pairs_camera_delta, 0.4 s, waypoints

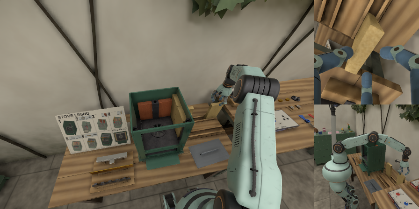R 453 -26 888, 0 65 76, -18 -75 64, 46, tips 0 -31 147, 27 15 147, -27 16 146. Base. Head -10 49. Camera 875, 0 -65 -76

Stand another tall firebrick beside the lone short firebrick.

position x=+0 y=+19 z=+22 rotation rx=+0.0 ry=-0.3 rz=-0.3 grip=-25 thumb thumb_x=+0 thumb_y=+9 thumb_z=+0 index index_x=-12 index_y=-7 index_z=+0 middle middle_x=+12 middle_y=-7 middle_z=+0 | base forward=+0 left=+0 turn_left=+0.0 | head pan=-0.1 tilt=-0.1
